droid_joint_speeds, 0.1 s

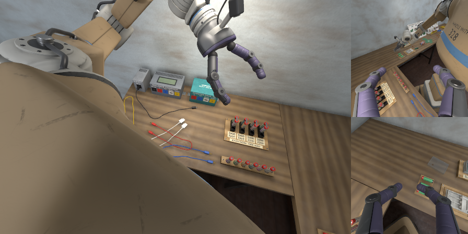R joints 27 47 -62 119 54 -96 132, 425 -379 1018, 52 -37 -77, -58 -82 0, 31, tips 0 -24 146, 0 24 146. L joints 64 52 -33 122 -67 32 168, 315 111 1295, -7 -89 -44, -100 8 0, 106, tips 0 62 146, 0 -61 147. Torso joints 658. Base. Head 49 59. Camera 60 50 1512, 34 39 -86, 75 -66 0

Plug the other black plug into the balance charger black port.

[-0.01, 0.00, 0.01, -0.01, 0.01, 0.00, -0.01, 0.75, 0.000, 0.000, 0.000, 0.000, 0.000, 0.000, -0.85, 0.46, 0.13, 0.03, 0.27, -0.40, -0.50, 0.28, 0.000, 0.000, 0.000, 0.000, 0.027, -0.001, 0.001, 0.000, 0.000, 0.00, 0.00, 0.00]
